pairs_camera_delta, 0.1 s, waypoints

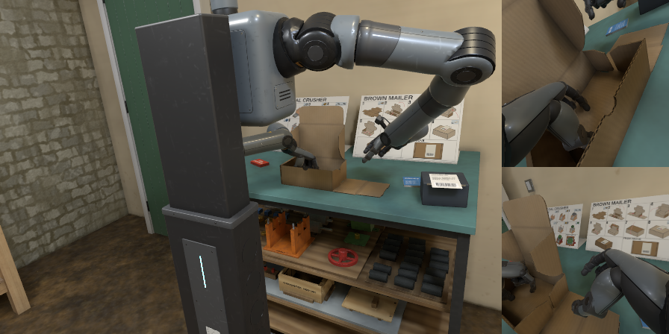R 418 -41 1196, -50 64 58, 44 -39 81, 33, tips 17 12 123, 27 80 125, 6 44 75, -13 40 66. L 222 39 1332, 10 95 30, -90 22 -38, 27, tips 15 -15 123, 26 -73 124, 6 -44 67, -13 -42 59. Base. Camera 482, -10 -95 -30

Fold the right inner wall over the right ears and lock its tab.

R: position x=+7 y=+4 z=+8 rotation rx=-1.1 ry=-0.2 rz=-5.2 grip=-1 thumb thumb_x=+0 thumb_y=+0 thumb_z=+0 index index_x=+0 index_y=+0 index_z=+0 middle middle_x=+0 middle_y=+0 middle_z=+0 ring ring_x=+0 ring_y=+1 ring_z=-1 | L: position x=-2 y=+21 z=+6 rotation rx=-0.3 ry=-0.7 rz=+0.8 grip=-15 thumb thumb_x=+2 thumb_y=-9 thumb_z=+0 index index_x=+0 index_y=+3 index_z=+0 middle middle_x=+0 middle_y=+0 middle_z=+1 ring ring_x=+0 ring_y=+1 ring_z=+1 | base forward=+0 left=+0 turn_left=+0.0
